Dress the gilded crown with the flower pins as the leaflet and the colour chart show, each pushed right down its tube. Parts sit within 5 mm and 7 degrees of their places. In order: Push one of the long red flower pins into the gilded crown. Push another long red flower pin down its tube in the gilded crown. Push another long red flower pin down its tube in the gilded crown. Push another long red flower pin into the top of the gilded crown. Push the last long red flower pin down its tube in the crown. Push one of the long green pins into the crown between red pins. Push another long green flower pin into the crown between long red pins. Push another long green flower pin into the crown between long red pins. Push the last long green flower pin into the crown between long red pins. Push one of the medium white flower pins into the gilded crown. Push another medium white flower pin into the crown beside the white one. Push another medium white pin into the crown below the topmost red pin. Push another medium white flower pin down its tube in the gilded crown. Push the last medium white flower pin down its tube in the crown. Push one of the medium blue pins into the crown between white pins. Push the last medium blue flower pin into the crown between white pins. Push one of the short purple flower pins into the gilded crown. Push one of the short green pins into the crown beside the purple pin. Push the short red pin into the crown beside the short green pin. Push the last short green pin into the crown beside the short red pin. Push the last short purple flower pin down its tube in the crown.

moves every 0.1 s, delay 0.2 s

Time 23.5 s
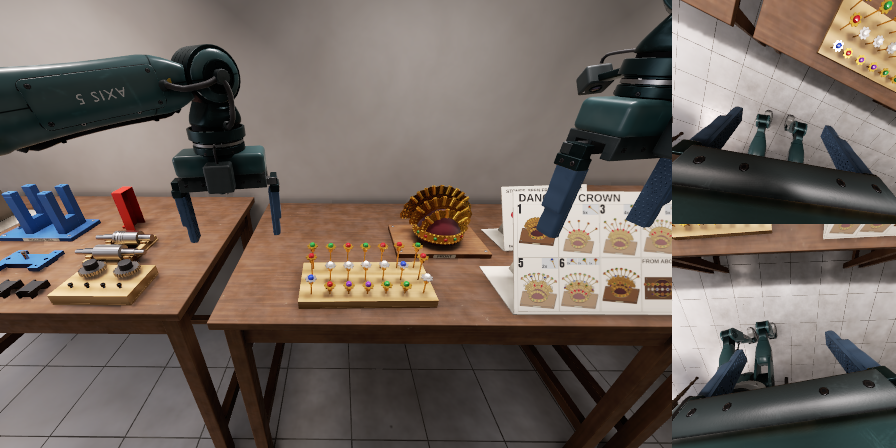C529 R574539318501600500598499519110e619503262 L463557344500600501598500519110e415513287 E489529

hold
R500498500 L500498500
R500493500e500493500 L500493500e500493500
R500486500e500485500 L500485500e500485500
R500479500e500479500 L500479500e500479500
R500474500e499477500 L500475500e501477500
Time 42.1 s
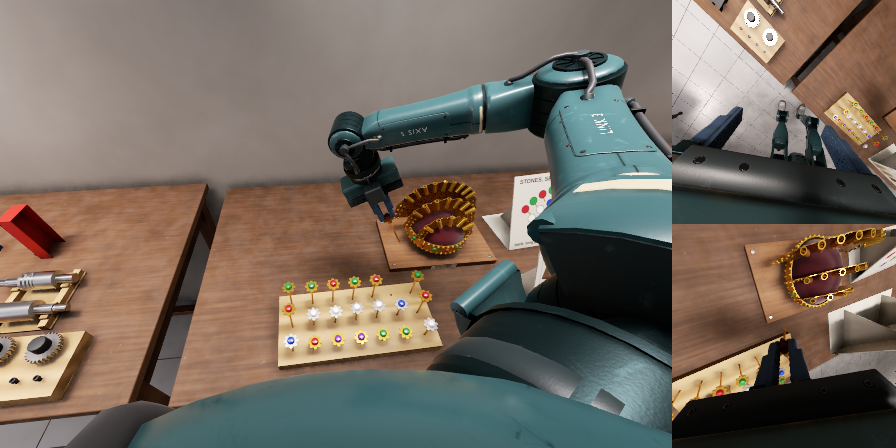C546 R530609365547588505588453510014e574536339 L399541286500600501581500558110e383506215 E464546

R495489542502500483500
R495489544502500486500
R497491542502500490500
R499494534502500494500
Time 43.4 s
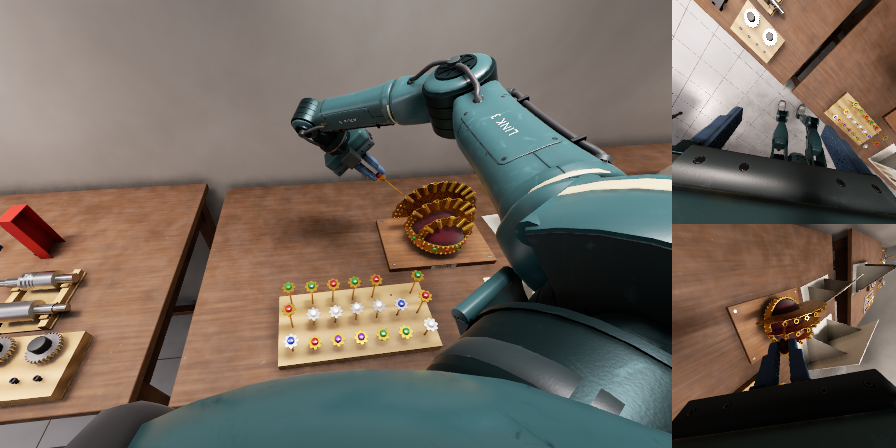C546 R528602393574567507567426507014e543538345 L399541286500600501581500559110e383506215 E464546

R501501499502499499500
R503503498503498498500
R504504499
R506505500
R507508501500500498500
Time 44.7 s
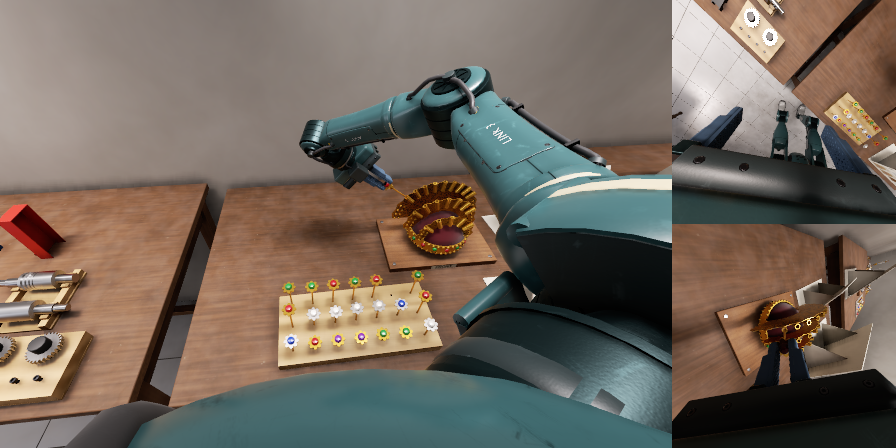C546 R534609393579561511561421506014e543542345 L399541286500600501581500559110e383506215 E464546

R502502500500500499510
R502502500500500499507
hold
hold
R500499500
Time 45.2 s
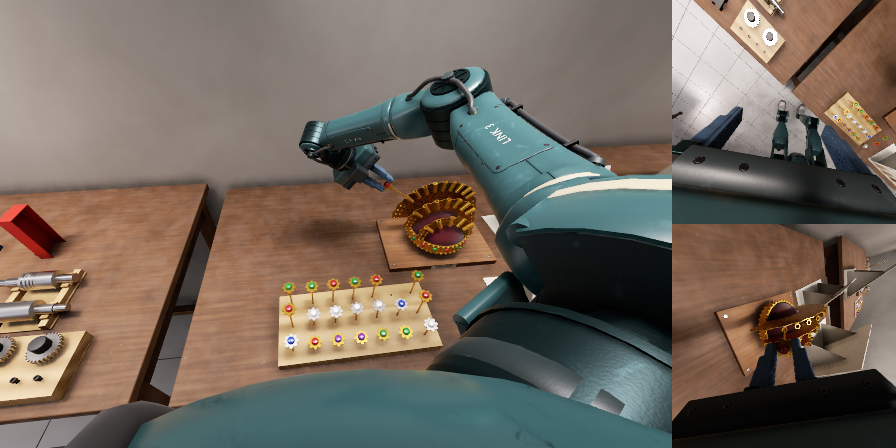C546 R534609393579560511560420506021e543542345 L399541286500600501581500559110e383506215 E464546

R495496500
R489493494500500502500
R482491483500500504500
R482493471499500508500
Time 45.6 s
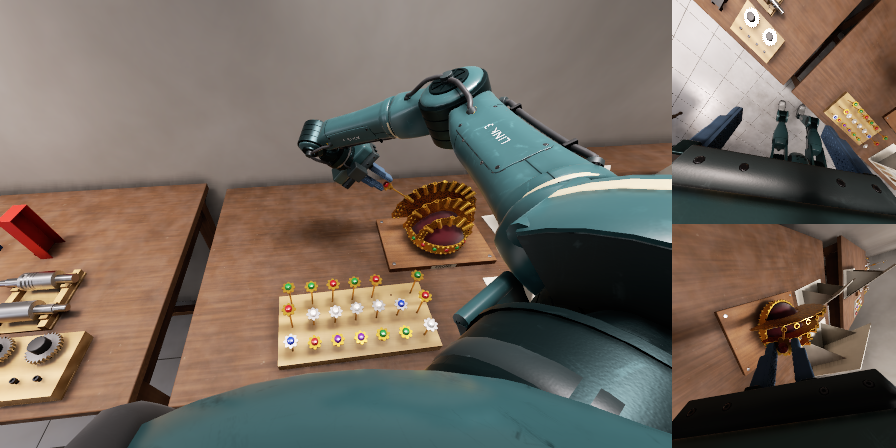C546 R532608393579561511560420506021e542542345 L399541286500600501581500559110e382506215 E464546

R484499460498500514500
R488503458497500518500
R492505462497501520500
R495507467496501520500
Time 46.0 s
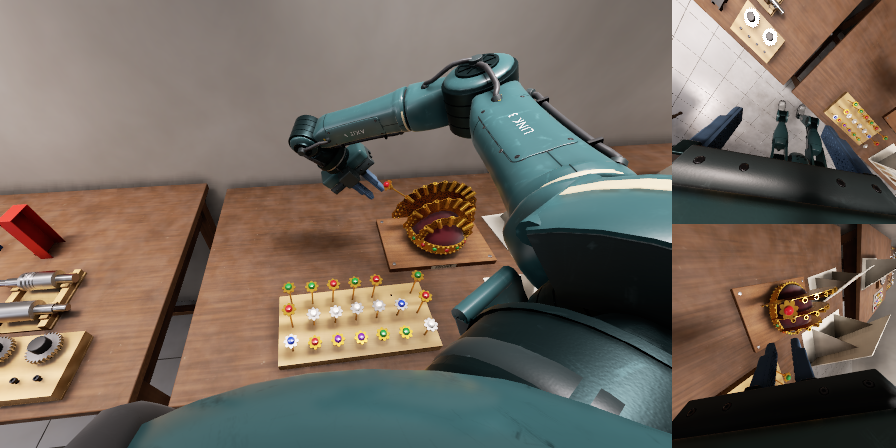C546 R525606379568572510572431508021e549538345 L399541286500600501581500559110e383506215 E464546

R497508471496501520500
R499509473497500520500
R500511473497500520500
R502514471497500519500
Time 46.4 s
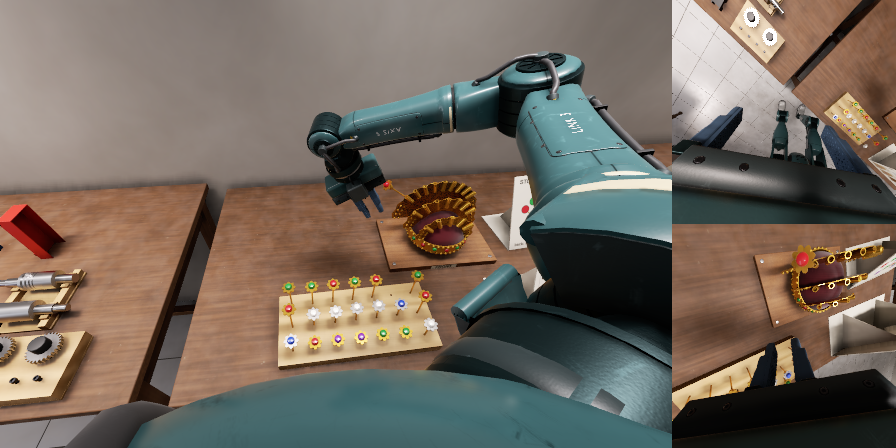C546 R523609366545589507589455511021e565537342 L399541286500600501581500559110e383506215 E464546

R502518468497501519500
R502521465497501519500
R502522463497500517500
R502520467498500513500
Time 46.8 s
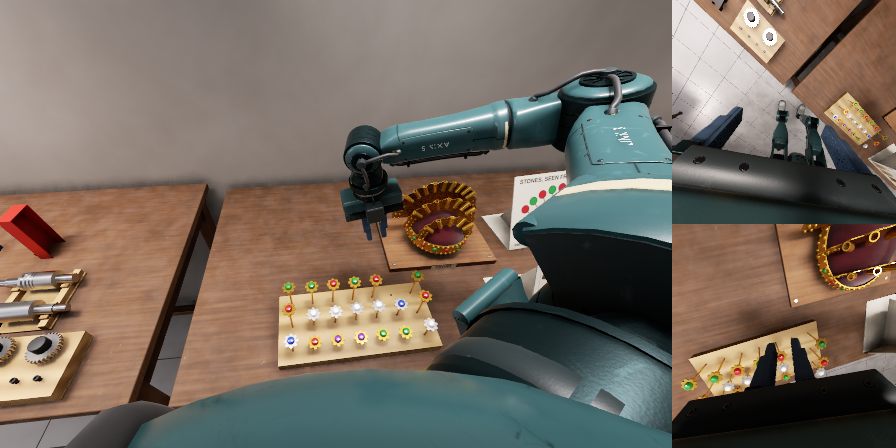C546 R524616353517598503598482512021e582539335 L399541286500600501581500559110e383506215 E464546

R501517475498500508500
R500511485499500504500
R500507493
R500503498500500501500
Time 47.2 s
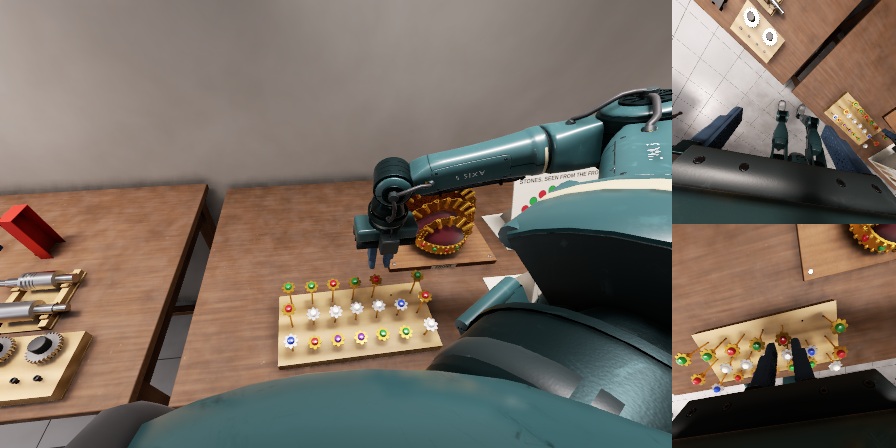C546 R524625341501600500599499513021e593542328 L399541286500600501581500559110e382506215 E464546

hold
R500500500
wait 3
R500510499
R499519499
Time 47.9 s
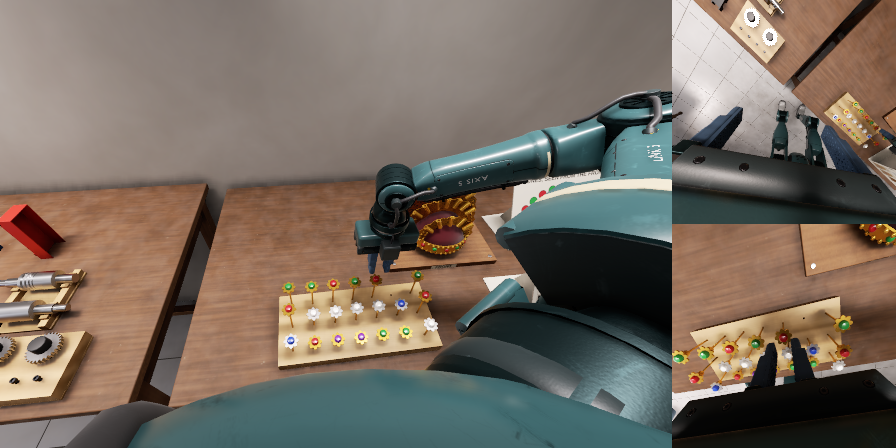C546 R524626339500600500599500513021e593542328 L399541286500600501581500559110e383506215 E464546

R499520499e490503507
R499515500500499500500
R500510500
R501507499
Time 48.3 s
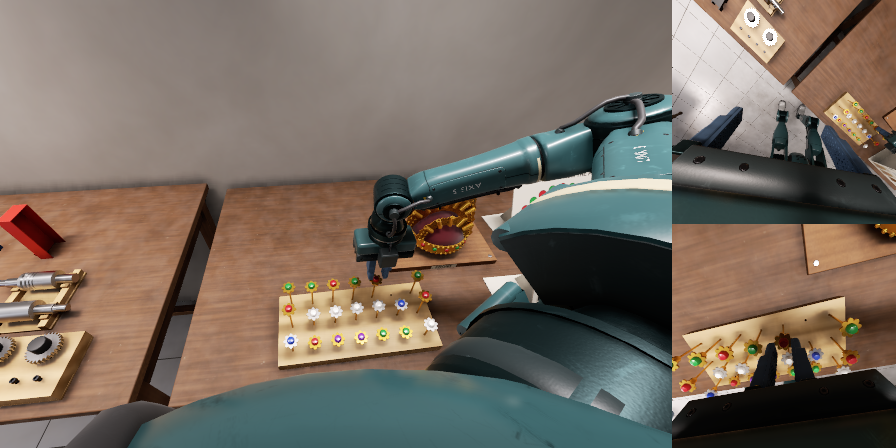C546 R524632339500600500599500513021e591543330 L399541286500600501581500559110e383506215 E464546

R500504500
R500502500
hold
hold
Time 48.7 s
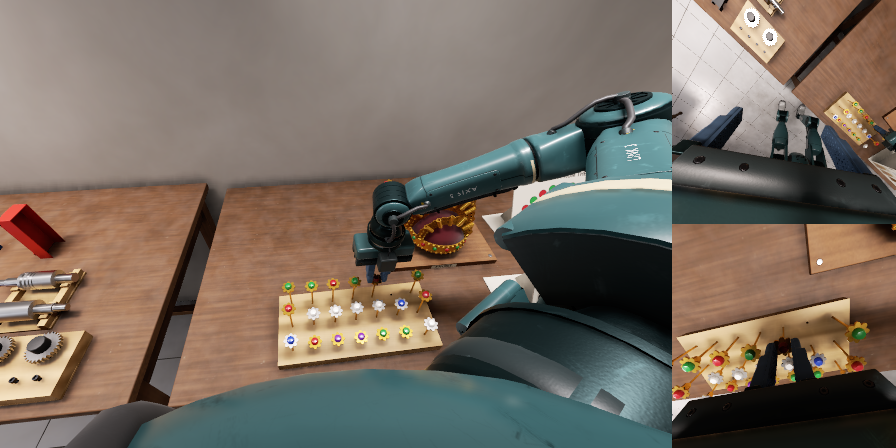C546 R524634339500600500599500514021e590544331 L399541286500600501581500558110e383506215 E464546

R501502500499500499479
hold
hold
R501502500500500500500
R501499500
